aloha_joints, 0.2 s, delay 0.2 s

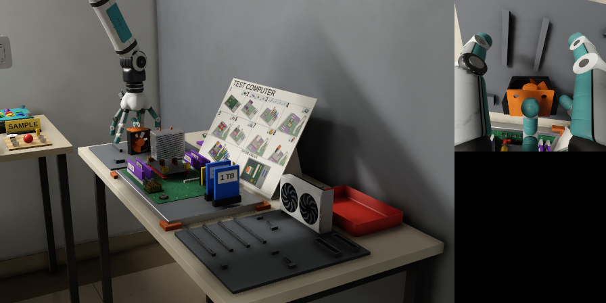R joints -13 66 84 0 30 67, 618 133 71, -1 -1 -100, 60 -80 0, 101, tips 0 -93 145, 88 -29 145, 36 49 147, 13 -17 93, -91 -29 145. Torso joints 862. Base. Camera -214 -1485 555, 58 76 -29, 80 -60 0
[-0.233, 1.155, 1.469, -0.005, 0.522, 1.167, 0.64, 0.000, -0.093, 0.145, 0.088, -0.029, 0.145, 0.036, 0.049, 0.147, 0.013, -0.017, 0.093, -0.091, -0.029, 0.145, 0.862, 0.000, 0.000, 0.000]

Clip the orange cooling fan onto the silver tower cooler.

[-0.232, 1.163, 1.470, -0.002, 0.506, 1.166, 0.64, 0.000, -0.093, 0.145, 0.088, -0.028, 0.146, 0.036, 0.050, 0.147, 0.012, -0.017, 0.094, -0.096, -0.031, 0.143, 0.862, 0.000, 0.000, 0.000]
